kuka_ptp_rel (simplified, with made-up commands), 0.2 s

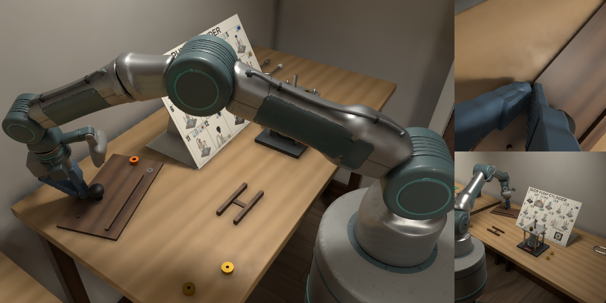R joints -32 61 54 -14 71 -106, 665 328 23, 4 -24 -97, -60 -78 17, 2. Torso joints 125. Base. Camera -65 611 695, 52 -58 -62, -75 -66 0

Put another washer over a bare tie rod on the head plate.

PTP_REL {A1 -1.00, A2 0.73, A3 -1.50, A4 0.59, A5 1.54, A6 2.74}
GRIP(6.1)
